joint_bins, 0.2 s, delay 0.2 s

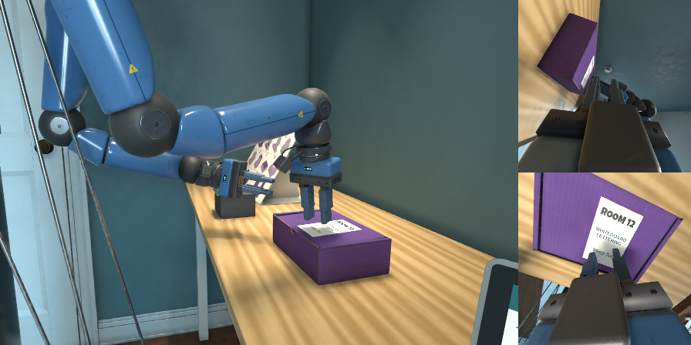R joints -15 12 89 2 -93 -16, 527 -86 104, 13 8 -99, 52 -85 0, 30. L joints 2 -17 91 96 -42 -8, 477 79 137, 75 -65 -13, 17 0 98, 19. Torso joints 761. Base. Camera 181 -720 309, 32 93 -16, 95 -32 0

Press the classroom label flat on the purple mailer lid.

150 123 140 136 128 108 163 139 128 132 123 117 133 162 128 128 128 128
